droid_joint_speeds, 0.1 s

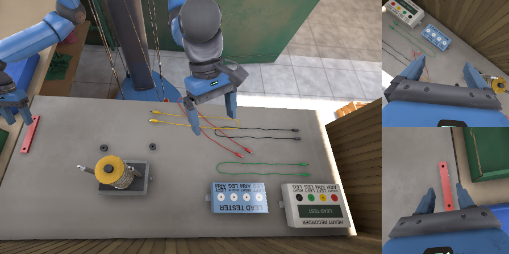R joints 53 -9 105 22 -68 141, 386 -492 72, 55 -16 -82, -28 -96 0, 52. L joints -12 35 101 -13 -102 -164, 685 140 369, 58 10 -81, 18 -98 1, 94. Torso joints 777. Camera 835 -9 780, -33 20 -92, 29 95 10

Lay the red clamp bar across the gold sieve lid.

[-0.11, 0.12, -0.38, -0.02, 0.28, 0.01, 0.44, 0.00, 0.00, -0.01, 0.00, 0.00, 0.00, 0.00, 0.000]
